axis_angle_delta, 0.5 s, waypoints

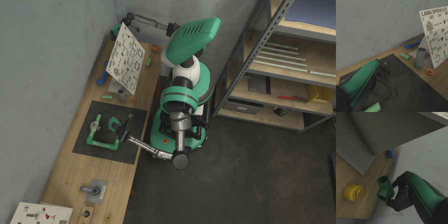R 627 -419 80, 67 -11 -74, 16 99 0, 16, tips 15 26 124, 15 69 125, 6 45 63, -10 43 56, -22 42 51. L 384 253 103, -6 -50 -86, -97 25 -8, 23, tips 15 -20 124, 15 -74 125, 7 -43 74, -10 -40 66, -21 -39 59. Base. Camera 76 706 1305, 2 -43 -90, -98 -17 7

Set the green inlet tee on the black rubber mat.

right position: -0.7 -2.4 9.0; rotation: 0.25 0.74 -0.62 6.5; gripper: 0.1; thumb: 0.2 1.3 -0.3; index: 0.1 -1.2 -0.3; middle: 0.0 0.0 0.1; ring: 0.0 0.0 0.0; little: 0.1 -0.1 0.1
left position: 0.1 0.0 -0.1; rotation: 0.03 0.97 0.22 0.1; gripper: 2.4; thumb: 0.0 0.0 0.0; index: 0.0 0.0 0.0; middle: 0.0 0.0 0.0; ring: 0.0 0.0 0.0; little: 0.1 0.0 0.0
base: 0.0 0.0 0.0
